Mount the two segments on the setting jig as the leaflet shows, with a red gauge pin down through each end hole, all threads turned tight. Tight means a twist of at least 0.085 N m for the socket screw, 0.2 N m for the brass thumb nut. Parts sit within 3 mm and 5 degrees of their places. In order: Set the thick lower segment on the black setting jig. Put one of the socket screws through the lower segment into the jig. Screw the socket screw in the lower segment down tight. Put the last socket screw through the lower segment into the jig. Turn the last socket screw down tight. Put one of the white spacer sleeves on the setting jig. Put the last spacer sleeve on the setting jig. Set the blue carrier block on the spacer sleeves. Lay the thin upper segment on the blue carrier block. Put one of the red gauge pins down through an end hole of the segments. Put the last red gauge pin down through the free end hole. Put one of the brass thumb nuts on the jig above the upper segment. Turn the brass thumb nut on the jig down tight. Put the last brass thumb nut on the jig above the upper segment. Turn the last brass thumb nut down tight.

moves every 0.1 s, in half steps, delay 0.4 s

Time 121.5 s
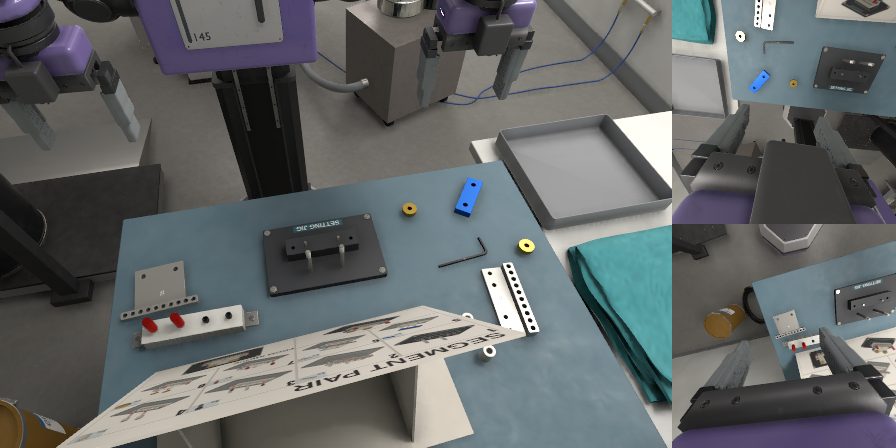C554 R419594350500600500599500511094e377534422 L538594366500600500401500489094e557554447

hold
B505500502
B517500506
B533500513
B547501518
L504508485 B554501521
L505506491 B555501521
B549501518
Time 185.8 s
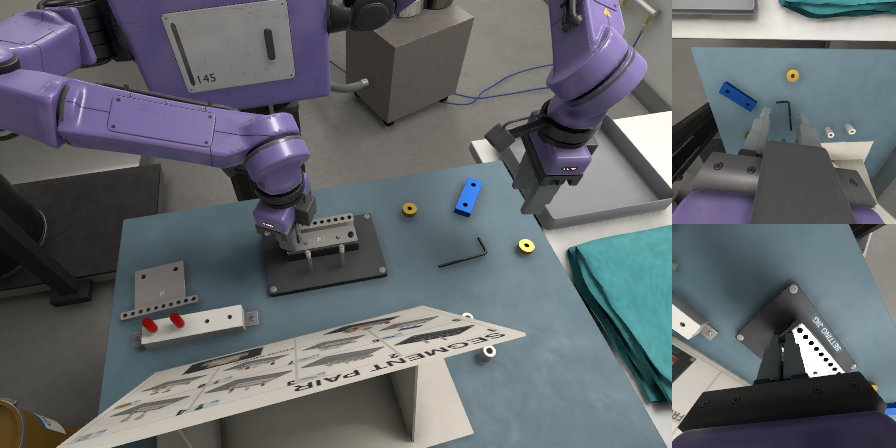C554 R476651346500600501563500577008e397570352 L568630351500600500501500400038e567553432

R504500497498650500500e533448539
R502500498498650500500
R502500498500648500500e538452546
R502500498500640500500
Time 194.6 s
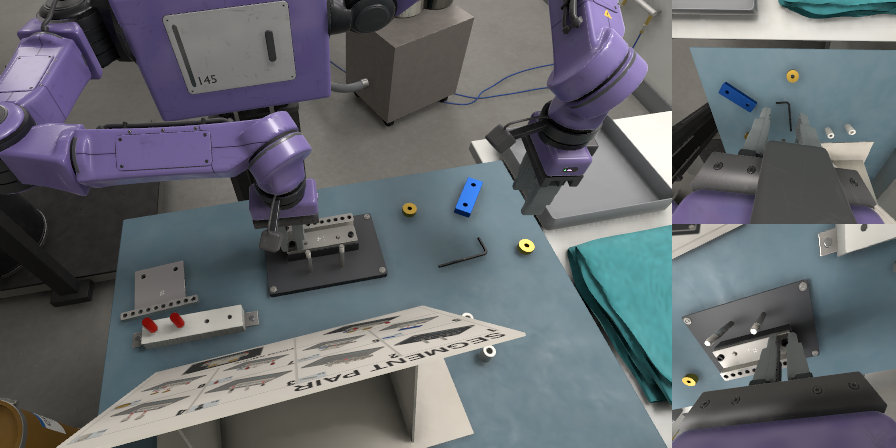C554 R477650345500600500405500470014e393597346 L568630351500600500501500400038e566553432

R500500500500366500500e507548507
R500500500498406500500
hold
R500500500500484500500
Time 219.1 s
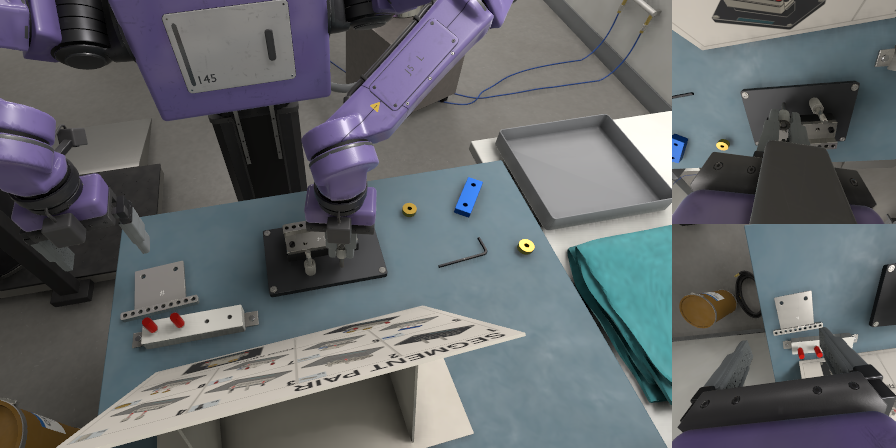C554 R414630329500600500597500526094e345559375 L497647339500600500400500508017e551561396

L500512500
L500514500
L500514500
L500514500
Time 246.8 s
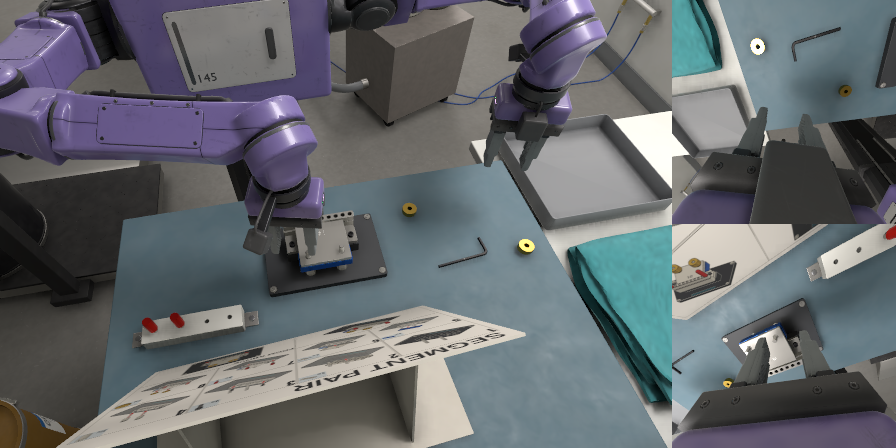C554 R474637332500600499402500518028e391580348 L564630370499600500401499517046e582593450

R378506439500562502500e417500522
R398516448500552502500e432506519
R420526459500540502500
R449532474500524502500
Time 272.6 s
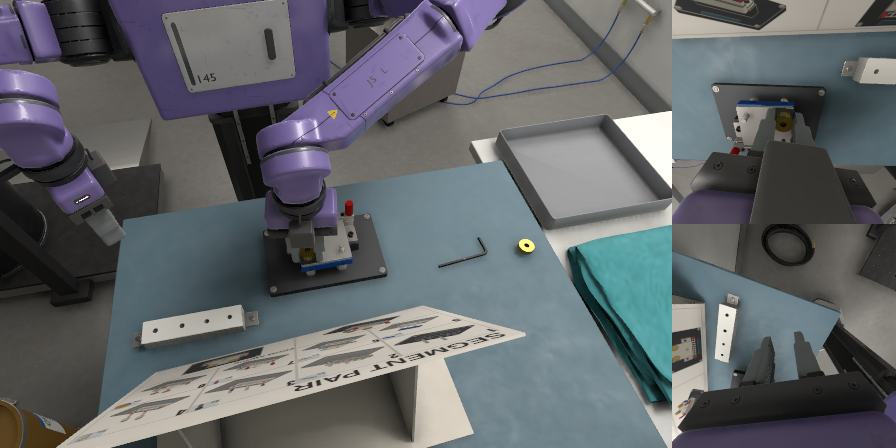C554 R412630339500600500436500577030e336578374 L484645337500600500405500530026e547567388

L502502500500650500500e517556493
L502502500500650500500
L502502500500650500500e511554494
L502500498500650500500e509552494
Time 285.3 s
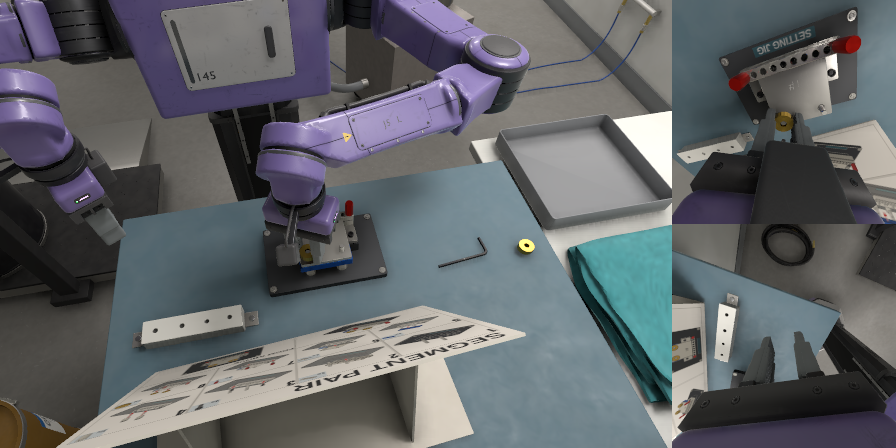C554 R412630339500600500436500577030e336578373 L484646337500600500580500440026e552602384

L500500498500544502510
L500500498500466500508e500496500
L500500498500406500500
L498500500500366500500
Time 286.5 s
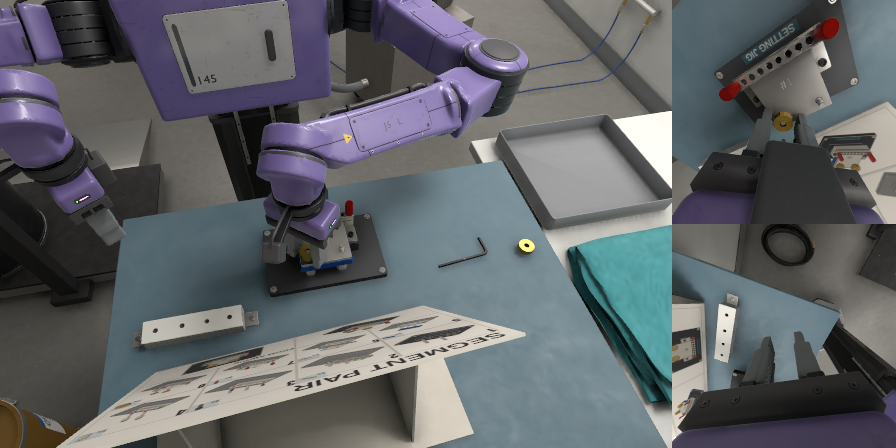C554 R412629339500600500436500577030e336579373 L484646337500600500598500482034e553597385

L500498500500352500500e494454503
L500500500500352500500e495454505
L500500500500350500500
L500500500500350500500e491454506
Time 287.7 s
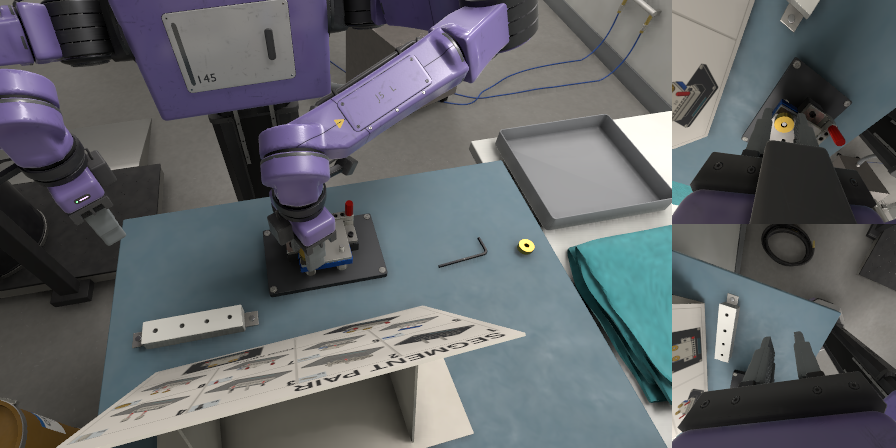C554 R412630339499600500436500577030e336579373 L484646337500600500426500568034e548572387

L500498498500358500500
L502498500500400500500e477468508
hold
L500500500500484500500
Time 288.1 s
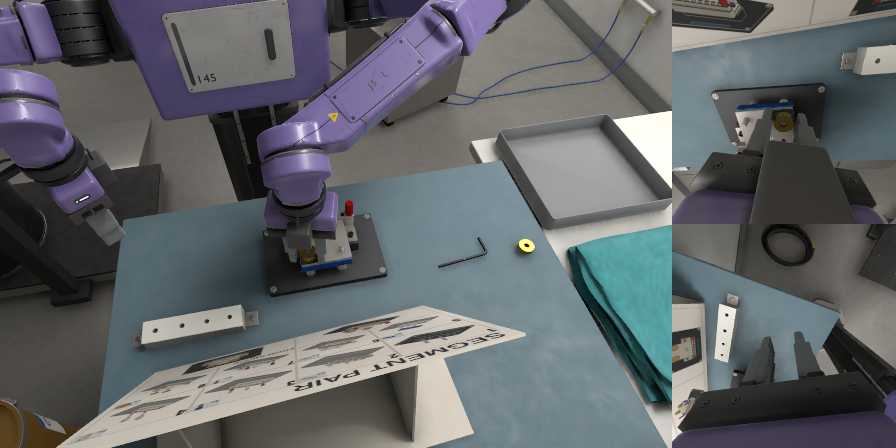C554 R412630339499600500436500577030e336579373 L484646337500600500401500485034e543562389

hold
L500500500
L500500500500510500467
L500500502500550500500
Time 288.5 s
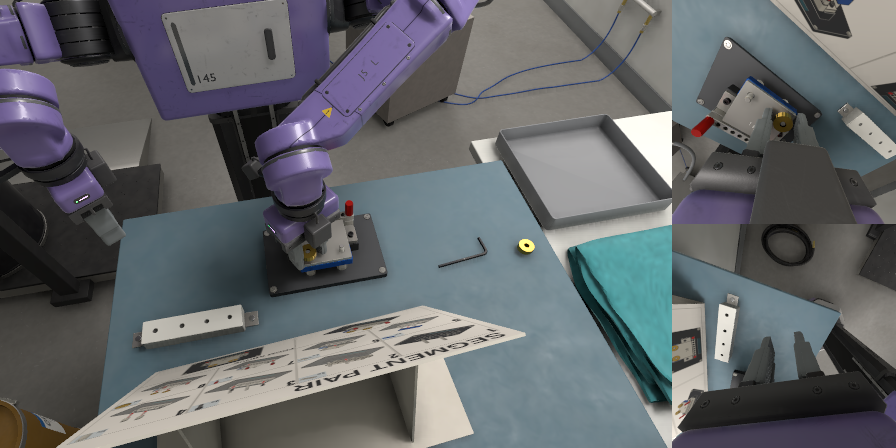C554 R412630339500600500436500577030e336579373 L484646337500600500424500435034e540558390

L500500500500598500500e527536491
L500500500500634500500
L500500500500646500500e536558488
L500500500500650500500
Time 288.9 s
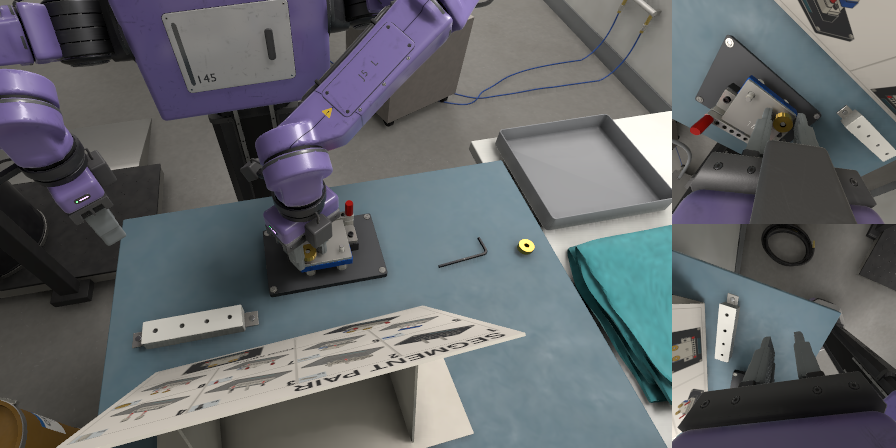C554 R412630339500600500436500577030e336579373 L484646337500600500419500441026e540559390

L500500500500650500500e531560489
L500500500500650502500
L502500500500648500500e523556492
L502500500500648500500
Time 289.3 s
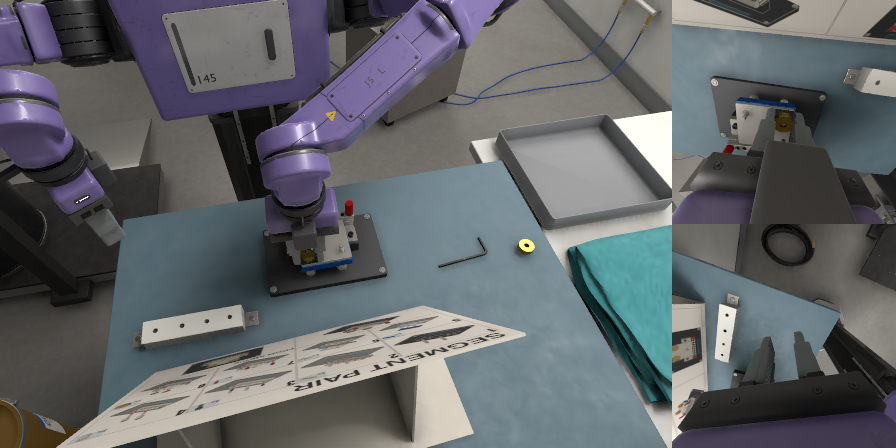C554 R412630339500600500436500577030e336579373 L484646337501600500400501508026e546567388

L502500500500650500500e515550493
L502500500500650500500e513550494
L502500500500650500500
L502500498500650500500e509552494
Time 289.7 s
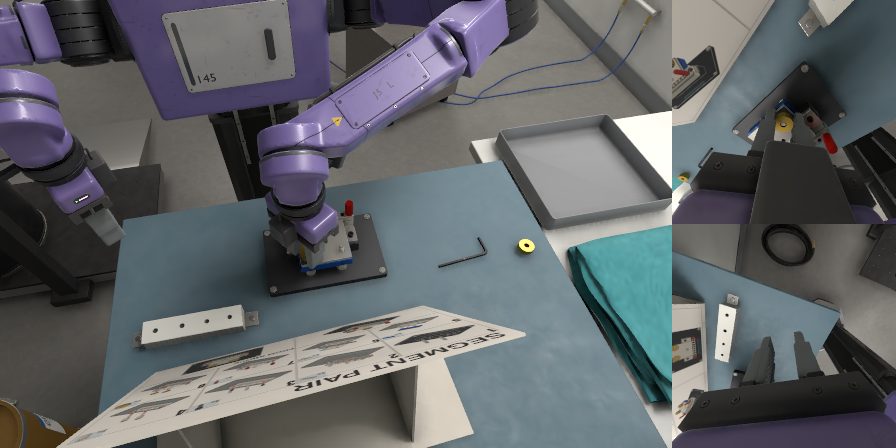C554 R412630339500600500436500577030e336579373 L484646337500600500454500589026e550577386

L502500498500650500500
L502500498500650500500e505554495
L502500498500648500500
L502500498500648500500e504552497
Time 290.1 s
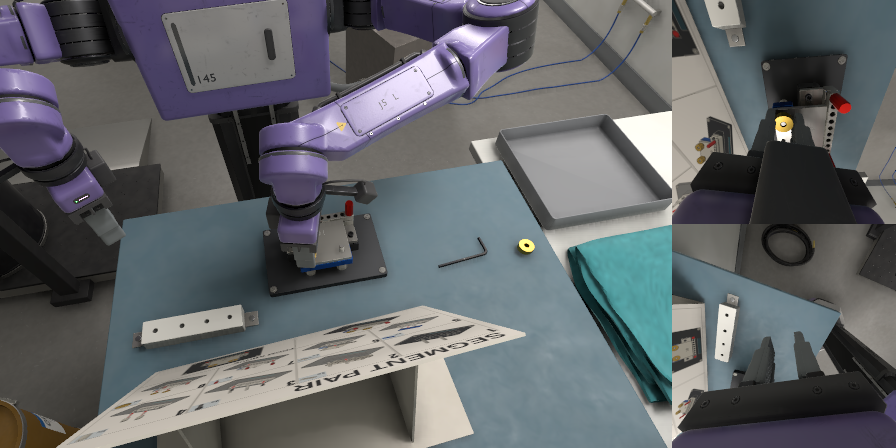C554 R412630339500600500436500577030e336579373 L484646337500600500530500595026e552585385

L502500498500650500500
L501500496500650500500e498552498
L499500496500650502500
L499500496500650502500e494554499
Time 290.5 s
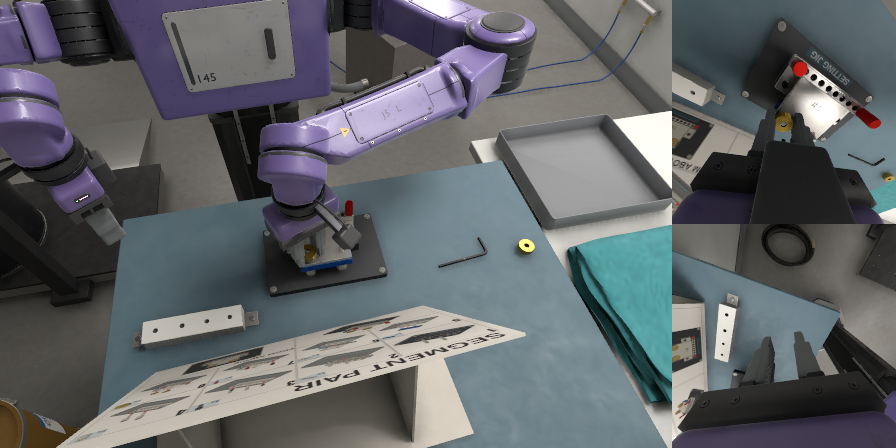C554 R412630339500600500436500577030e336578373 L484646337500600500593500536026e553593385

L499500496500650502500
L500500498500650502500e490554500
L500500498498642502500
L500500498498600502500
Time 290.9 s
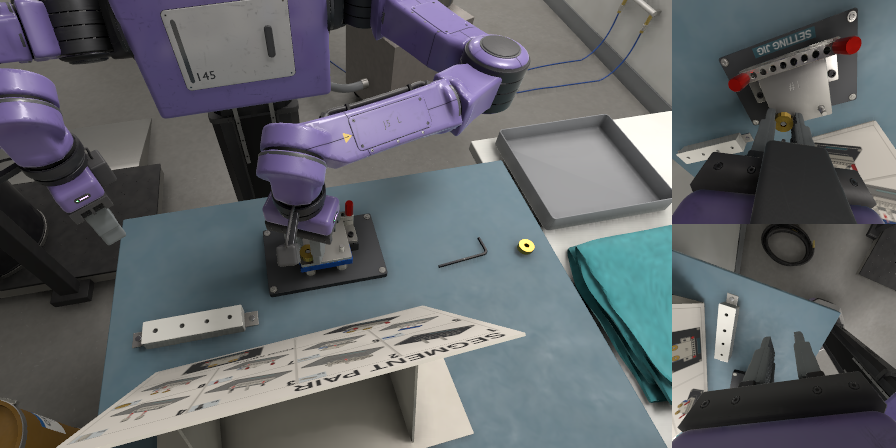C554 R412630339500600500436500577030e336578373 L484646337501600500587500450026e552602384

L500500498498544500510
L500500498500468500508
L498502500500408500500e504472497
L498500500500370500500
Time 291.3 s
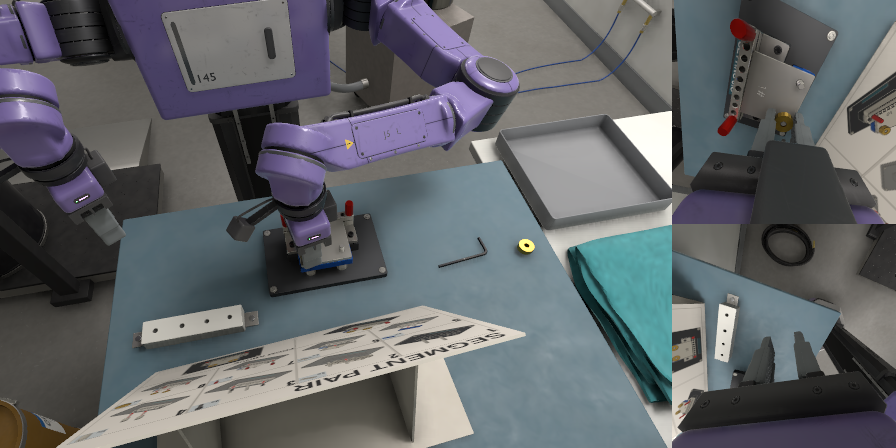C554 R412630339500600500436500577030e336578373 L484646337500600500518500402026e551610385

L498500500500358500500e508454499
L500498500500356500500
L500500500500354500500e507454503
L500498500500354500500
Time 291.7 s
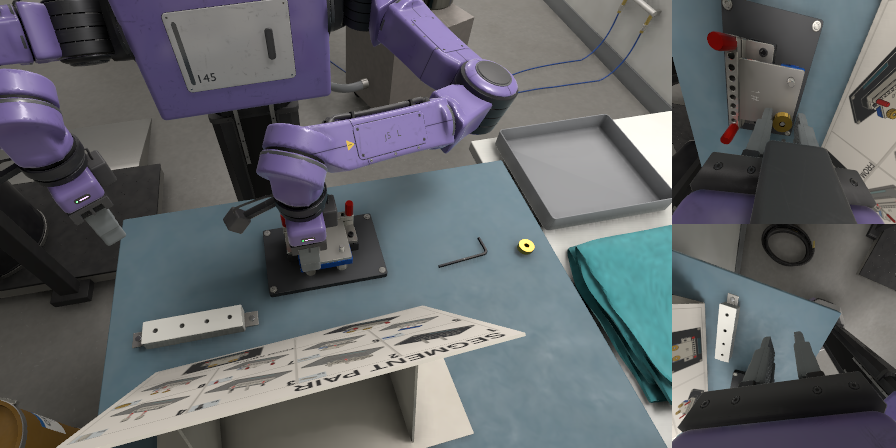C554 R412630339500600500436500577030e336578373 L484647337500600500537500407034e552606384

L500500502500354500500e505460503
L500500502500354500500
L500500500498354500500e501458504
L500500500500354500500
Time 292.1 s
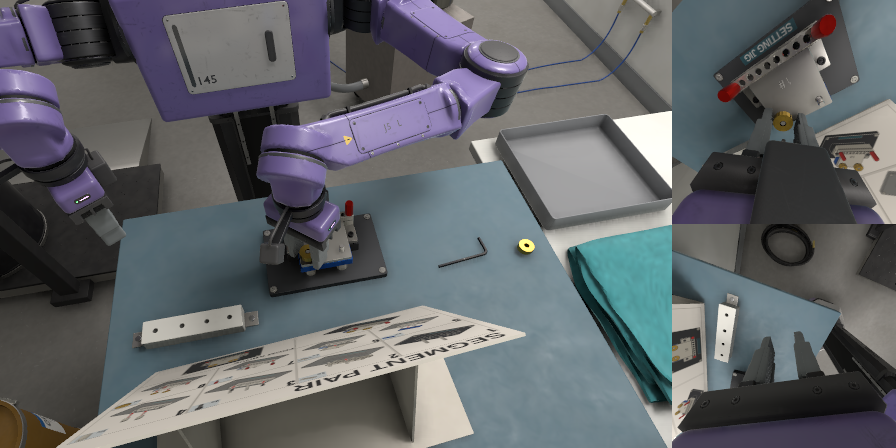C554 R412629339500600500436500577030e336578373 L484646337500600500598500479034e553597384

L500500500500356500500e494456503
L500498500500356500500
L500498500500354500500e490454504
L500498500500354500500e488454504
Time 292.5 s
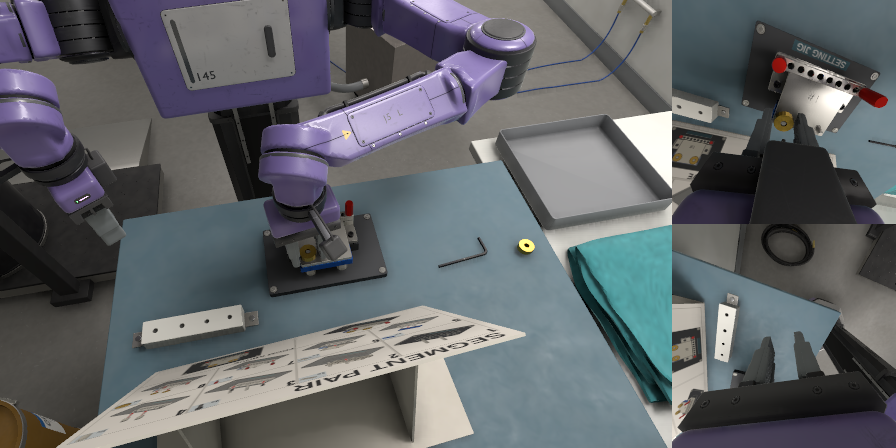C554 R412630339500600500436500577030e336578373 L484647337500600500585500552034e553590385

L500498500500354500500
L500500500500354500500e487452506
L500500500500354500500
L500500502500354500500e483454507
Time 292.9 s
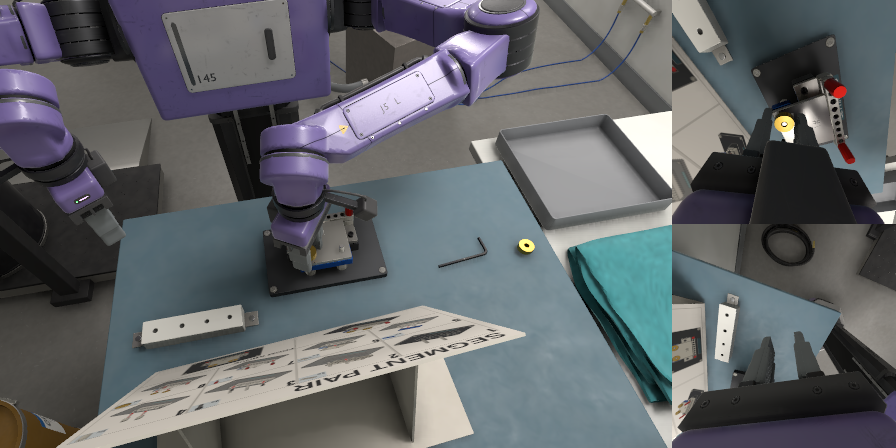C554 R412630339500600500436500577030e336579373 L484646337500600500515500599034e552581386

L500498500500356500500
L500498500500356500500e479454508
L500498500500354500500
L500500500500354500500e471452511
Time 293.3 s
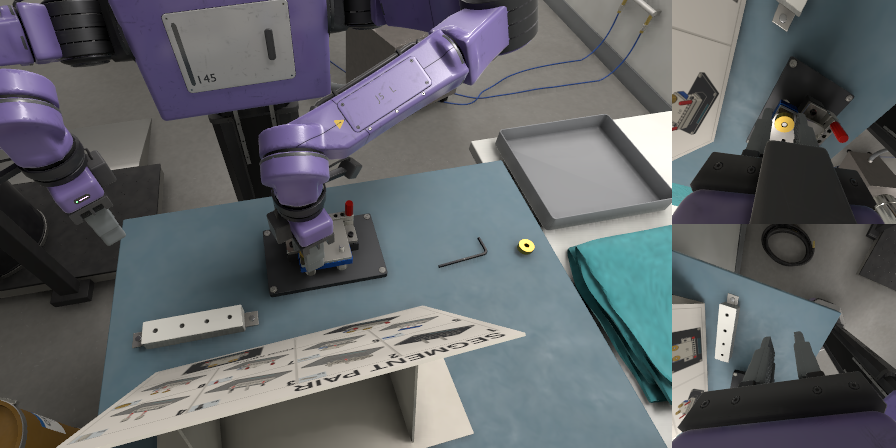C554 R412630339500600500436500577030e336579373 L484647337500600500433500575034e549573387

L502500500500354500500
L502500500500356500500e465452512
L500498500500362500500
L500498500500402500500
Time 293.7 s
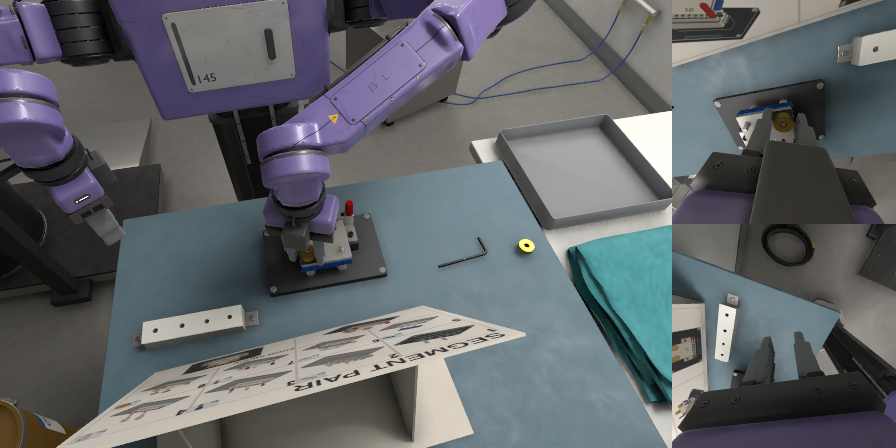C554 R412630339500600500436500577030e336578373 L484646337500600500400500497034e544564388

L500500500498456500467e489486506
L500500500500532500500
L500500500500588500500e533536490
L500500500500626500500
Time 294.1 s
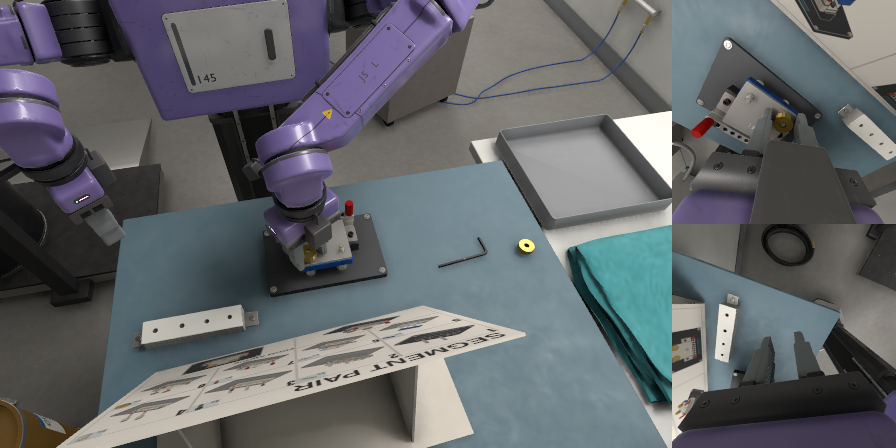C554 R412630339500600500436500577030e336578373 L484646337500600500441500419034e538556390

L500500500500636500500e540554487
L500500500500640500500
L500500500500640500500e531554489
L500500500500640502500
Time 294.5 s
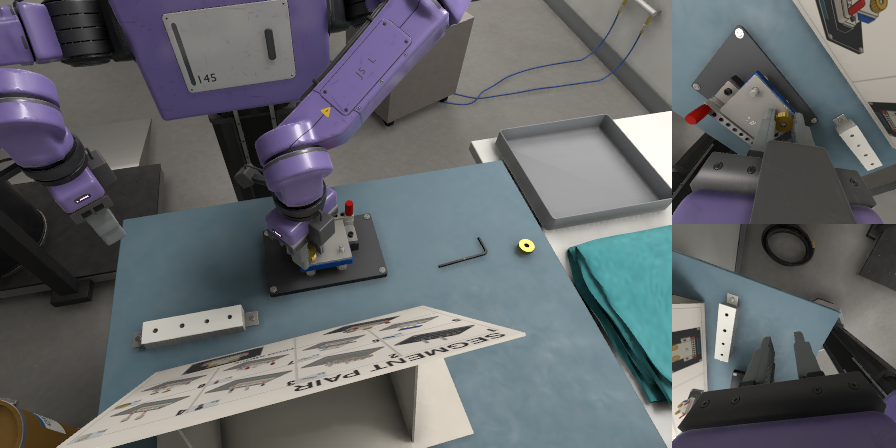C554 R412630339500600500436500577030e336578373 L484646337500600500416500445026e541559390

L500500500502638500500e527552491
L500500500502638500500
L502500500500638500500e521552492
L502500500500640502500
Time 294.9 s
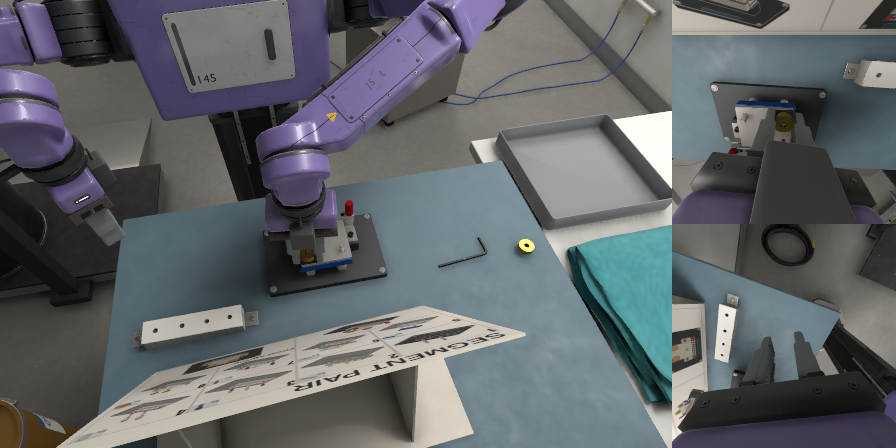C554 R412630339500600500436500577030e336579373 L484646337501600500401501515026e547568388

L502500500500640502500e517550495
L502500500500640500500
L502500500500638500500e509546494
L502500498500638500500
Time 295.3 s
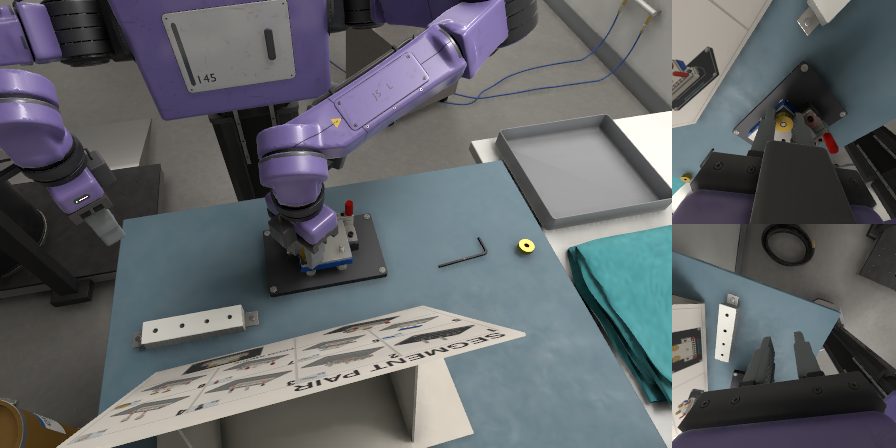C554 R412630339500600500436500577030e336579373 L484646337500600500444500583026e550577386

L502500498500640500500e507552495
L502502498500640500500
L502502498500640500500e506550497
L502502498500638500500
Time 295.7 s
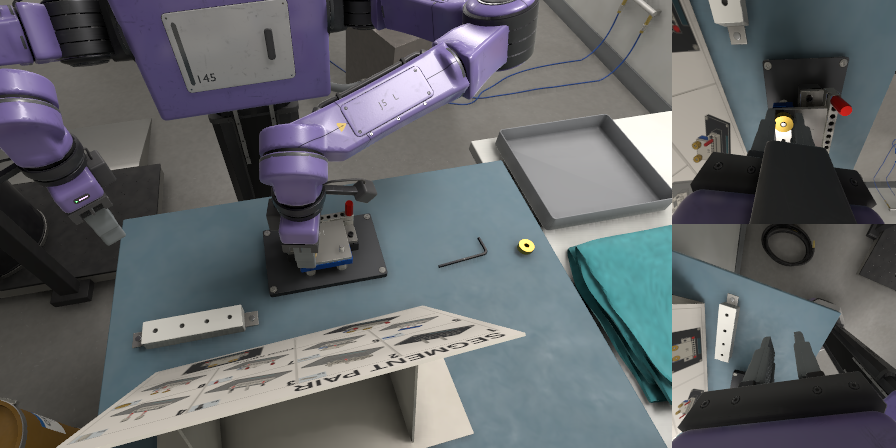C554 R412630339500600500436500577030e336579373 L484646337500600500534500594026e552585386

L502502498500640500500e502548498
L502502498500640500500
L500502500500636500500e500546500
L500502500500612500500
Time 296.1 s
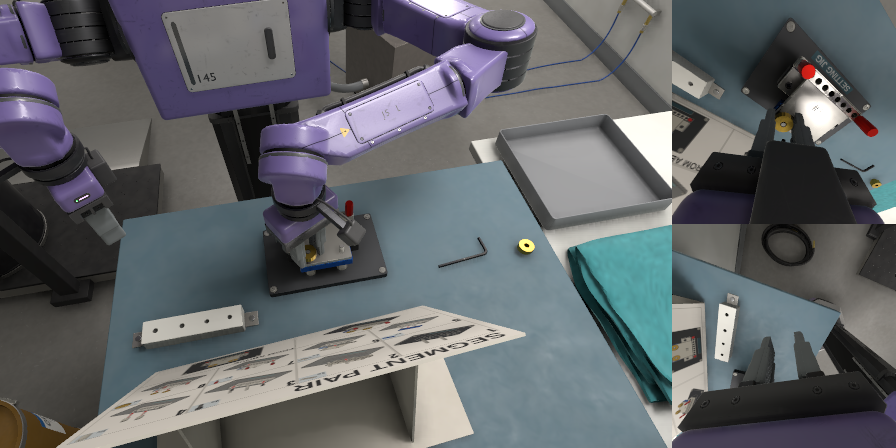C554 R412629339500600500436500577030e336578373 L484646337500600500588500547026e553593385

L500500502500586500500
L502500500500550500500
hold
L502500500500506500500
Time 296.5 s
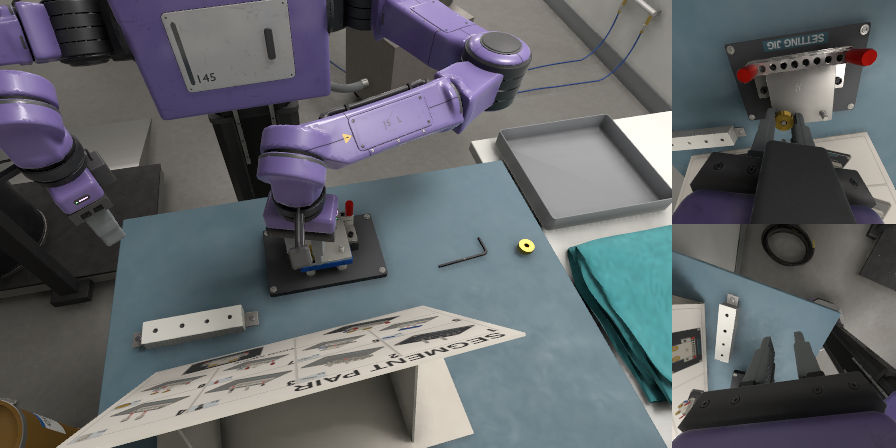C554 R412630339500600500436500577030e336579373 L484646337500600500595500468027e553600384

hold
hold
L502500500500514500500
L502500500500526500500e498514500
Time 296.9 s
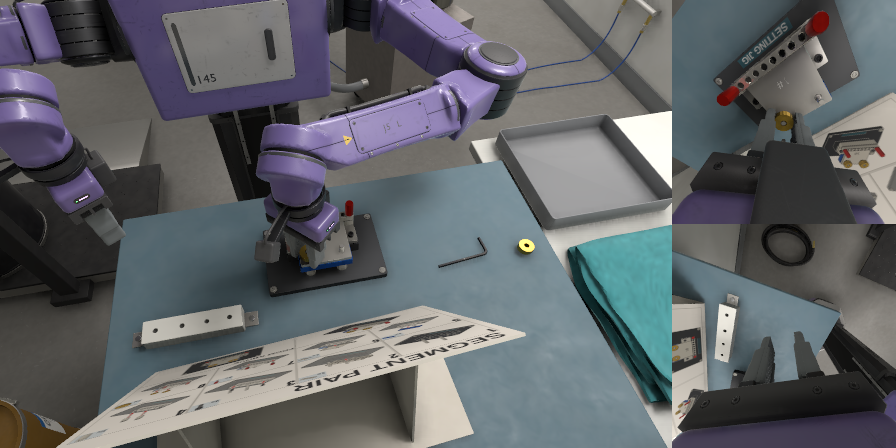C554 R412630339500600500436500577030e336579373 L484647337500600500581500442026e552601384

L502500500500532500500
L502500500500528500500
L502500500500518500500
hold
